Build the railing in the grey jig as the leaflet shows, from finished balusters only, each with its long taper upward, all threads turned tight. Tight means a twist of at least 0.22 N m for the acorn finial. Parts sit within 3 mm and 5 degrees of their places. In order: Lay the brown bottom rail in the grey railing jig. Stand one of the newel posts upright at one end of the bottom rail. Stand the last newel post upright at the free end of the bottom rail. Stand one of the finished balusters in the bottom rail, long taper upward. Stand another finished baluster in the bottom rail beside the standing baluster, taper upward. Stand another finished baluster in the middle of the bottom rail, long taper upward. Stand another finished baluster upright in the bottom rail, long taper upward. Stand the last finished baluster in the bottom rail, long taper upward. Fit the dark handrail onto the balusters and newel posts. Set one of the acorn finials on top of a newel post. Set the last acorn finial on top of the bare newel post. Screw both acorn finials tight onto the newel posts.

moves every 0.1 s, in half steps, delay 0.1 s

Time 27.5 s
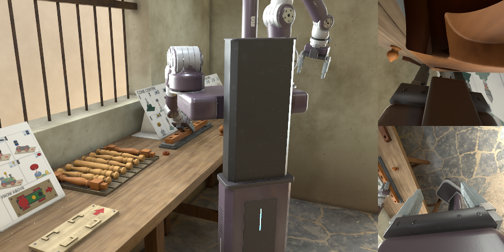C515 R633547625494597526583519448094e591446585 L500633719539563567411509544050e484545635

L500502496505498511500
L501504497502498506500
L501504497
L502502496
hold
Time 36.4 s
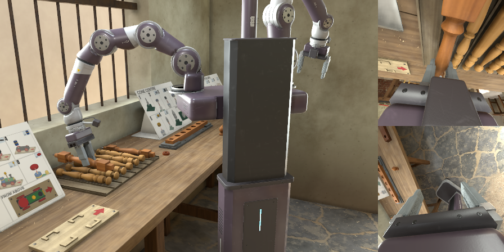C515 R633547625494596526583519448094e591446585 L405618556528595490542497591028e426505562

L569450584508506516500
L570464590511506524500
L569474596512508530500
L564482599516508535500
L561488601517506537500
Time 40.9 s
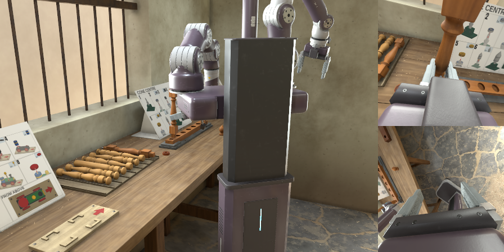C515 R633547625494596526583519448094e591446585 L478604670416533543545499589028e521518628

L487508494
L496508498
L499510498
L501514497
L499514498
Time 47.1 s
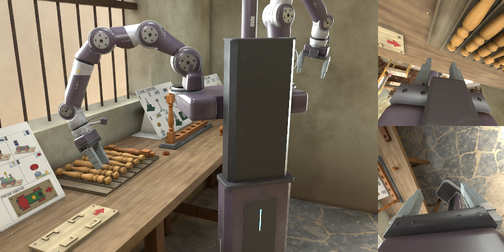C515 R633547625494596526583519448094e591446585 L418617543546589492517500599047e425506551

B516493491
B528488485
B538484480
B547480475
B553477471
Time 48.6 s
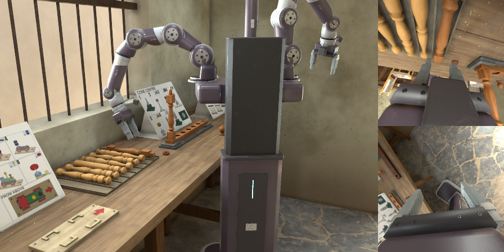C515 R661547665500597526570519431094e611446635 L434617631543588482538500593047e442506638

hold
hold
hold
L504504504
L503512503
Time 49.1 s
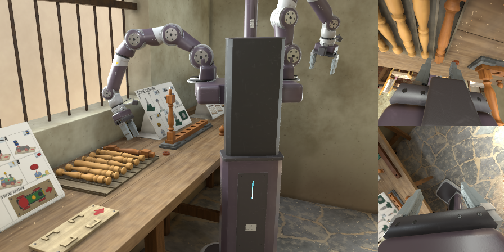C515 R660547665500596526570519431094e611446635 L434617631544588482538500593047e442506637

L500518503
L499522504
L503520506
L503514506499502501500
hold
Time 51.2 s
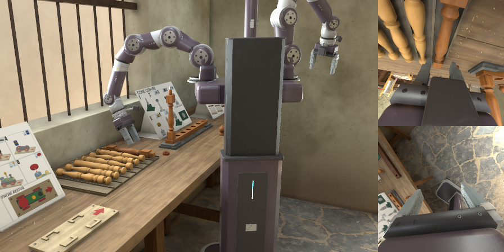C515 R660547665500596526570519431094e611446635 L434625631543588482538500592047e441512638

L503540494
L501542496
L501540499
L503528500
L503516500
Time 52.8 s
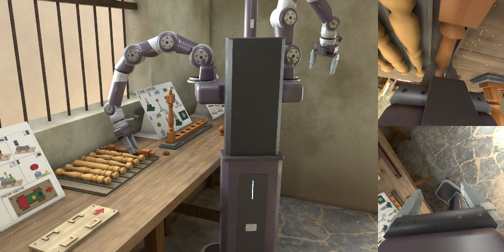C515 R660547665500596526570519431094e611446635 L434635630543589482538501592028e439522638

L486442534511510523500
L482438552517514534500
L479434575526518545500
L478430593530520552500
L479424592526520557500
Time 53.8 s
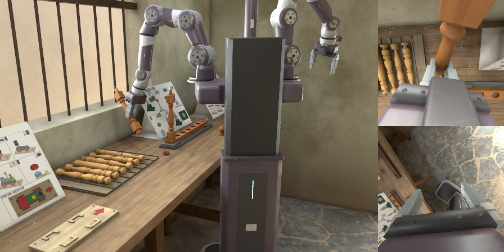C515 R660547665500596526570519431094e611446635 L425599668461591514561514578028e466480652

L492410588504504564500
L504412592504502561500
L523422593503498554500
L540432593502492547500
L561450589499490535500
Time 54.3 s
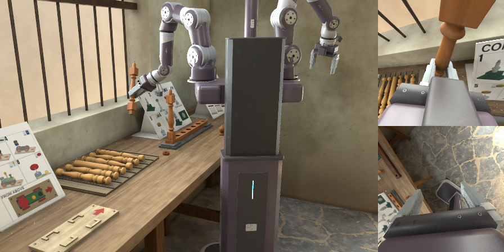C515 R660547665500596526570519431094e611446635 L426576692419555520548541577028e483477668

L578470583499488524500
L589486575500488514500
L595500569501492507500
L598510563503494503500
L598518561504496499500
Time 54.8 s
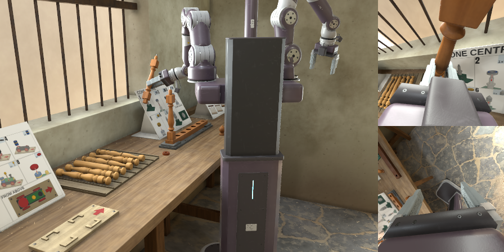C515 R661547665500596526570519431094e611446635 L447568714408537511530550581028e505482685

L596524562507498496500
L596528562510500493500
L596534565514502491500
L595538566517504491500
L594540568518506490500
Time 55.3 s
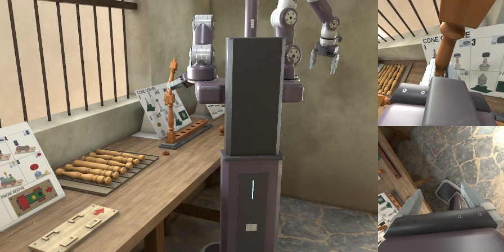C515 R661547665500596526570519431094e611446635 L475575730409540511529544585028e523490694

L594542570521508490500
L591546570524508490500
L592548569527508487500
L594548568528510486500
L594550565527512484500
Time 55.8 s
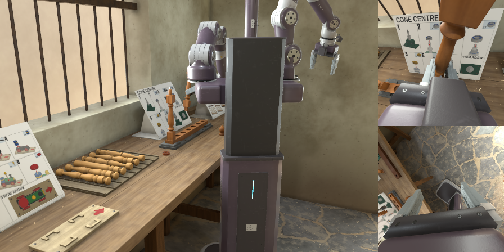C515 R661547665500597526570519431094e611446635 L501587749413544523536524590028e538505698

L584550555524510487500
L569546544520508489500
L547538530514508491500
L524530515510506493500
L510520507
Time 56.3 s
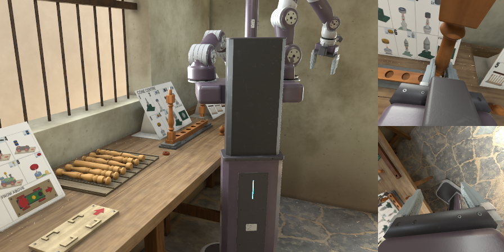C515 R661547665500597526570519431094e611446635 L521599762420547537543503590028e547520699

L503510503
hold
L499500499
hold
hold
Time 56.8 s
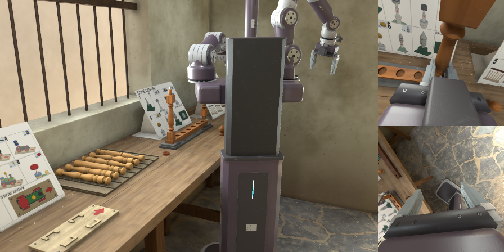C515 R661547665500597526570519431094e611446635 L523603763421547539545500589028e548524699

hold
hold
L497498497
L494498497
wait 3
L499498496
hold
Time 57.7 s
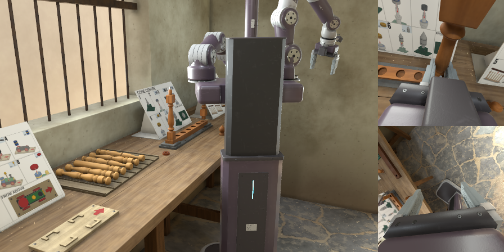C515 R661547665500597526570519431094e611446635 L522603762421547539545500589028e548523699

hold
L497500497
L496502496
L493506493501498501500
L491510492
L494510494
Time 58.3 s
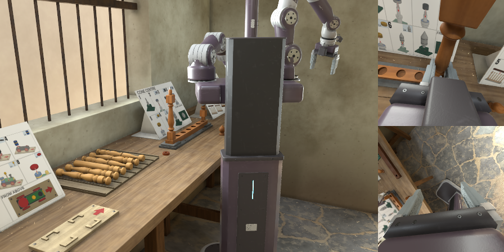C515 R661547665500597526570519431094e611446635 L521604762421547539544500590028e548524699

L496510496
L497512497
L499512499
L497512497
L497508497
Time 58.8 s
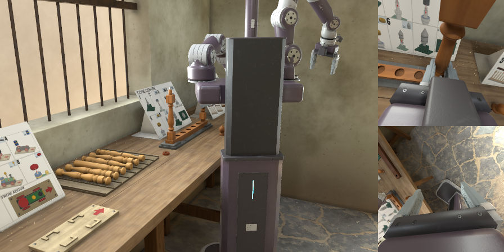C515 R661547665500597526570519431094e611446635 L521608761420546539544500590028e547528699

hold
L500500497
hold
hold
L497508497
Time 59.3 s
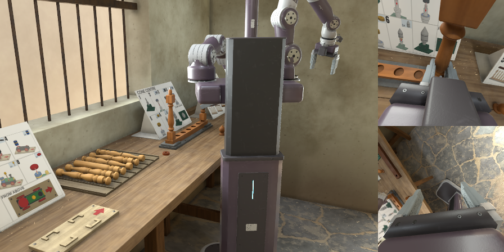C515 R661547665500597526570519431094e611446635 L521609761420546539544500590028e547529699

L497518497
L497514497
hold
hold
L497502497500500500519
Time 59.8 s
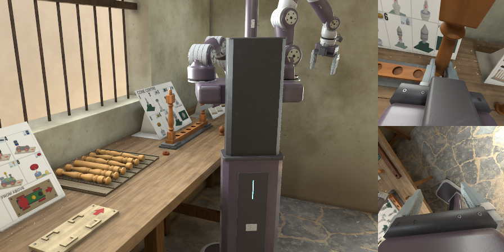C515 R661547665500596526570519431094e611446635 L521612761420546539544499590028e547532699

hold
hold
L499498499
L504496496
L510494493
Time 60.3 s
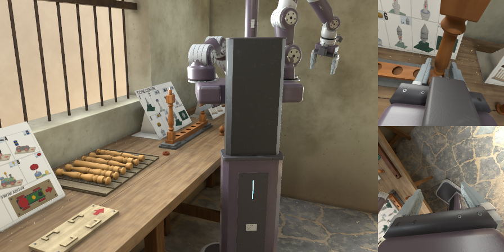C515 R661547665500597526570519431094e611446635 L521612761420546539544500590047e547532699

L518492484500498500500
L528490474
L525488458501494496500
L514488435501488493500
L494488415503480492500
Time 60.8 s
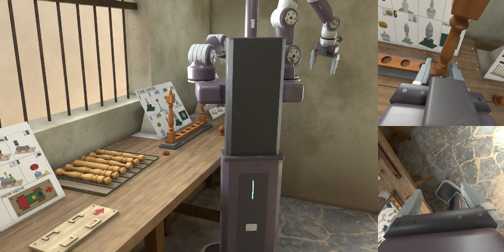C515 R661547665500597526570519431094e611446635 L527610754420548537541498591047e552529697

L469490398501472490500
L447488391504466490500
L430482394506458494500
L419476403506452497500
L412472410506448497500
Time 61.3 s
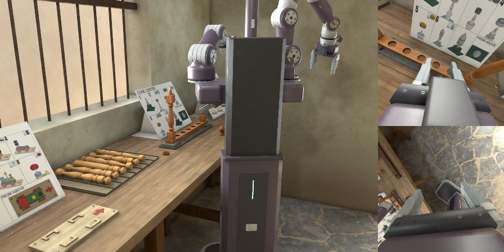C515 R661547665500597526570519431094e611446635 L515606727416553514512492599047e550515693

L405470414506442497500
L399470417504436499500
L399476422504434496500
L404482427503434492500
L406488430504434487500
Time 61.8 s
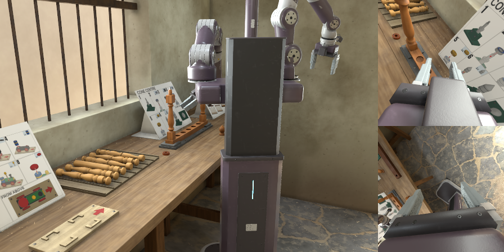C515 R661547665499596526570519431094e611446635 L489599705423557470457488589047e531504697

L409498430508436483500
L414508431513440479500
L419518434518442476500
L425526437527446476500
L431532439534450480500
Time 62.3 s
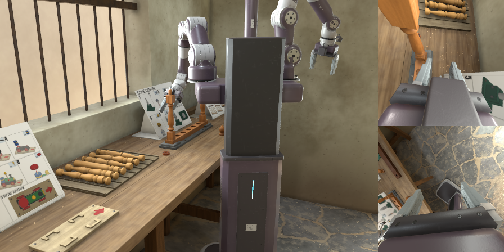C515 R661547665500596526570519431094e611446635 L466602688463574444413494549047e498497695

Re500500500 L436536442540452483500e402486428
L438538446544456487500
L440534452548460494497
L442530453551460503497
L446524463554462508500
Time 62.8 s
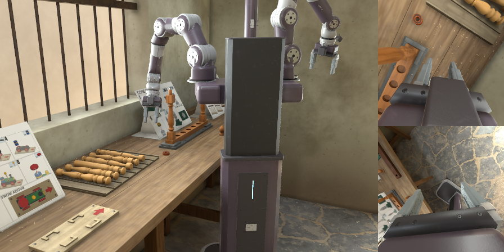C515 R660547665500596526570519431094e611446635 L447612674493595470400494506044e472493675

L453518476559462511500
L456508470551464517500
L452500452531468523500
L450496436516470524500
L455492441520468525500
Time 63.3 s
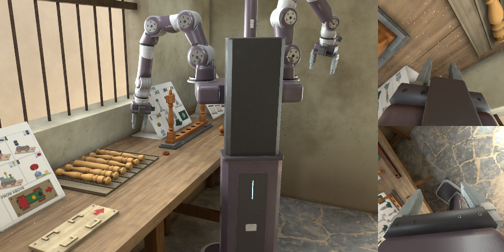C515 R660547665500596526570519431094e611446635 L433615662482598507406485469044e463492652

L457484463537466525500e528512432
L455482469547460524500
L450484456542456523500
L448494437535454518500
L443502424531454511500
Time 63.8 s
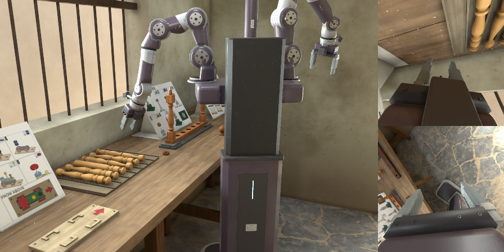C515 R660547665500596526570519431094e611446635 L420611649455585528429484432044e469496634

L447516420525456506500
L453528420518458501500
L464536431511466497500
L476538451507478496500
L487534473503488497500
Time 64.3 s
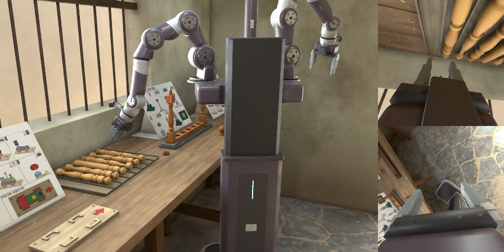C515 R660547664500596526570519431094e611446635 L408618629444578526458500409044e462506619

L496524490
L500514497
hold
hold
hold
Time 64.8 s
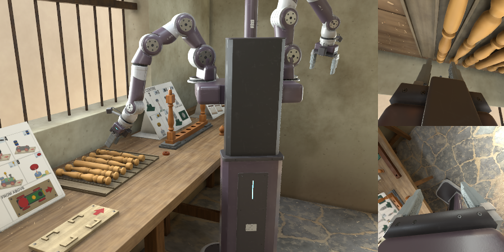C515 R660547664500596526570519431094e611446635 L406623626443579524461500408044e460512617

hold
L503498503
L503498506
hold
L503500503
hold
L501498501
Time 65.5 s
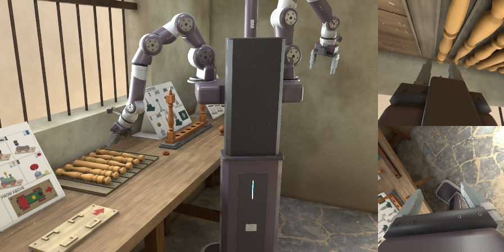C515 R660547664500596526570519431094e611446635 L407623627443579524461500408044e460512617

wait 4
L500504500
L497512500
L496522499500498500500
L496532499
L497538500
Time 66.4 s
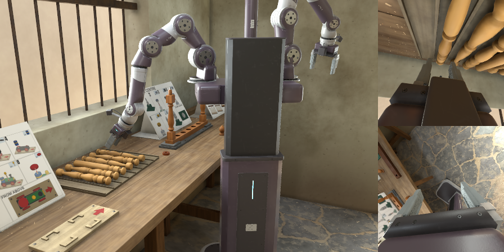C515 R660547664500596526570519431094e611446635 L406626626443579524462501408044e459515617

L500538500
L501530501
L501516501
L503504500
L503500500
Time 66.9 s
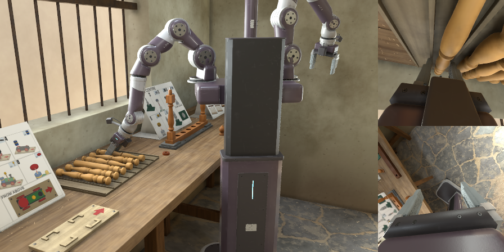C515 R660547664500596526570519431094e611446635 L405635626443579524462501407044e457523617

hold
L501500501500500500460
L501500501500500500460
L501500501500500500462
hold
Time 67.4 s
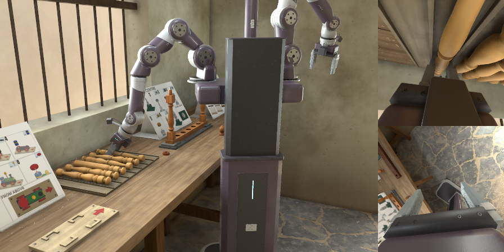C515 R660547664500596526570519431094e611446635 L405635626443579524462500407029e457523617

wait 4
L501492501
L503482503
L506468511499504501500
L511460523499510501500
L524454544497518506500
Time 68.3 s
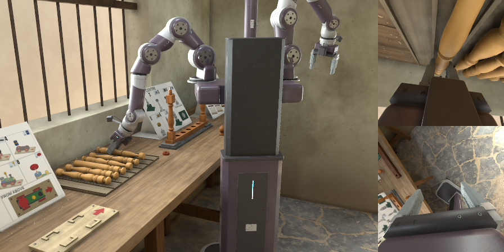C515 R660547664500596526570519431094e611446635 L406632627443579524461500408029e458520617

L538454564494528509500
L550458578489538509500
Re500498500 L558466586483544506500e519460547
Re499498501 L562478585477548500500e509460554
L564488580472548492500
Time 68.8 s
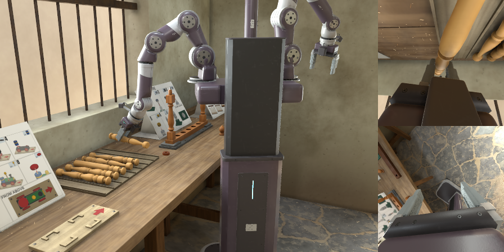C515 R660547664500596526570519431094e611446635 L417621644446578532437489423029e464508627

L561494572466548483500
L560498565462546479500
L554500551456542476500
L548496542452540477500
L547492547466534480500
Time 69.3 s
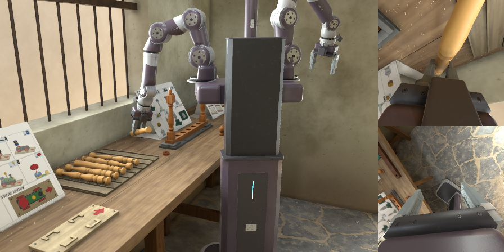C515 R660547665500596526570519431094e611446635 L434619663472594520409481462029e469499645

L550490555482528482500
L550490561489524480500
Re499500499 L547488552480526483500e472474588
L540478531458532494500e523484585
L537464523442536507500e560492582
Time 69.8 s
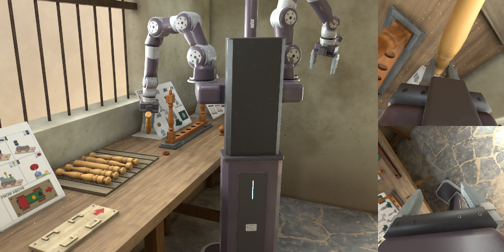C515 R660547665500596526570519431094e611446635 L447617677491600502401492493029e466492666

L543456534445540510500e572496580
L551454548452542511500e579500576
L551458554458544514500e585506568
L550462558463546520500
L551468559470550521500
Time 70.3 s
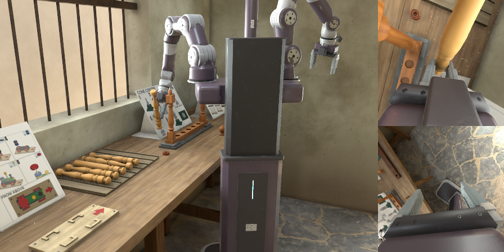C515 R661547665500596526570519431094e610447635 L459606688474588462407488536029e486491686

L551476562476554521500
L550486564482554521500
L548492565486558520500
L550500566489562517500
L553508569492562514500
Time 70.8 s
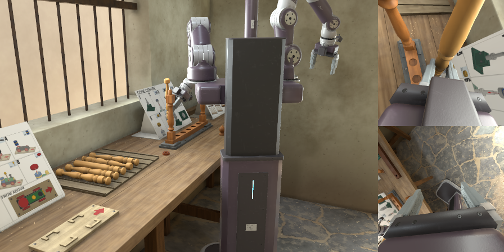C515 R661547665500597526570519431094e610447635 L474601705437570467441484579029e511497697

L551512568493562510500
L553514569494566508500
L554514568494566506500
L557514565493564504500
L561512563493564504500
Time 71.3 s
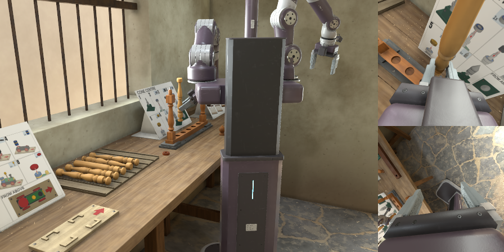C515 R661547665500597526570519431094e610447635 L489604725421561507499488599029e529504697

L564510563492564503500
L567508558492564503500
L565506551492560503500
L557508542492552503500
L544512530494540503500
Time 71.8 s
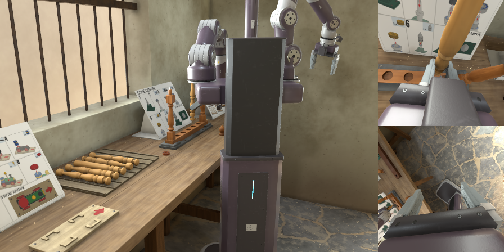C515 R661547665500597526570519431094e610447635 L507606741435560547556497583029e538506694

L528516517496526501500
L514516508497514500500
L503512503
L499508499
hold
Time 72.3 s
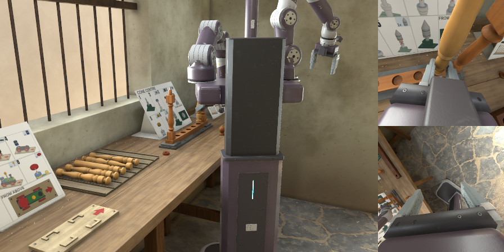C515 R661547665500597526570519431094e610447635 L515610746445560558573501569029e539510694

hold
hold
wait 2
L496498496
hold
hold
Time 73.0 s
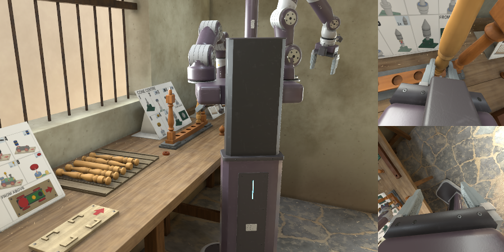C515 R661547665500597526570519431094e610447635 L515611746445561558573501569029e539510694

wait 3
L497500497501500499500
L497502497
L497504497501500499500
L497506497503500497500
L497508497
